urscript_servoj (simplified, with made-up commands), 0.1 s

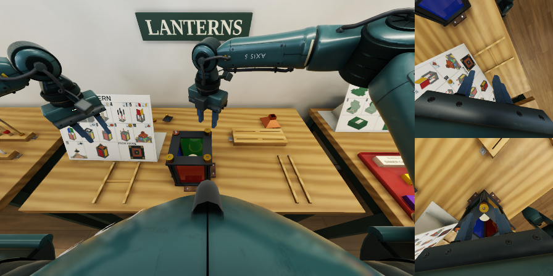R joints 106 12 -105 84 -74 80 102, 471 -1 244, 1 0 -100, -54 -84 0, 43. L joints 96 72 -89 113 -85 96 -93, 400 339 254, -1 0 -100, -72 70 0, 40. Torso joints 502. Base. Head 0 49. Camera 108 0 567, 66 0 -75, 0 -100 0
right: servoj([1.8461, 0.2021, -1.8243, 1.4742, -1.2870, 1.4046, 1.7822])
right: rq_move(155)
left: servoj([1.6814, 1.2636, -1.5509, 1.9699, -1.4868, 1.6775, -1.6306])
left: rq_move(162)
set_torso([0.502])
set_base([0.000, 0.000, 0.0000])
set_head([0.0010, 0.8479])

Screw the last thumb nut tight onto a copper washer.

right: servoj([1.8459, 0.2008, -1.8247, 1.4734, -1.2871, 1.4048, 1.7832])
left: servoj([1.6812, 1.2651, -1.5509, 1.9698, -1.4868, 1.6769, -1.6320])
set_base([0.000, 0.000, 0.0099])
